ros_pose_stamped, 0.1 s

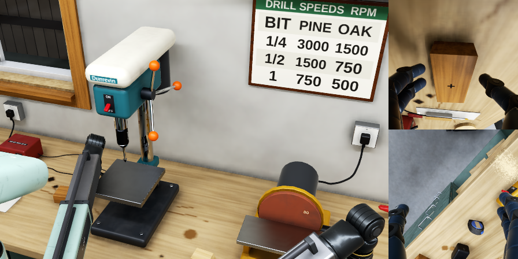R 682 -169 262, 0 0 -100, 0 100 0, 126, tips 0 -75 146, 12 74 147, -12 74 147. L 245 786 57, -29 21 -93, -60 -80 0, 78, tips 0 47 146, 12 -48 147, -12 -48 147. Camera 59 -656 1170, 36 77 -52, 90 -43 -1
right_pose: {position: {x: 0.6820, y: -0.1694, z: 0.2617}, orientation: {x: 0.000, y: -1.000, z: 0.000, w: 0.000}}
right_gripper: {position: 0.1261}
right_thumb: {thumb_x: 0.0000, thumb_y: -0.0749, thumb_z: 0.1456}
right_index: {index_x: 0.0115, index_y: 0.0736, index_z: 0.1467}
right_middle: {middle_x: -0.0115, middle_y: 0.0736, middle_z: 0.1467}
left_pose: {position: {x: 0.2448, y: 0.7857, z: 0.0566}, orientation: {x: -0.933, y: 0.311, z: 0.175, w: 0.056}}
left_gripper: {position: 0.0776}
left_thumb: {thumb_x: 0.0000, thumb_y: 0.0466, thumb_z: 0.1458}
left_index: {index_x: 0.0115, index_y: -0.0480, index_z: 0.1470}
left_middle: {middle_x: -0.0115, middle_y: -0.0481, middle_z: 0.1470}

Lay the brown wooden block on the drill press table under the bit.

right_pose: {position: {x: 0.6819, y: -0.1694, z: 0.2617}, orientation: {x: 0.000, y: -1.000, z: 0.000, w: 0.000}}
left_pose: {position: {x: 0.2472, y: 0.7840, z: 0.0353}, orientation: {x: -0.933, y: 0.310, z: 0.174, w: 0.057}}
left_gripper: {position: 0.0655}
left_thumb: {thumb_x: 0.0000, thumb_y: 0.0431, thumb_z: 0.1457}
left_index: {index_x: 0.0115, index_y: -0.0434, index_z: 0.1470}
left_middle: {middle_x: -0.0115, middle_y: -0.0434, middle_z: 0.1470}
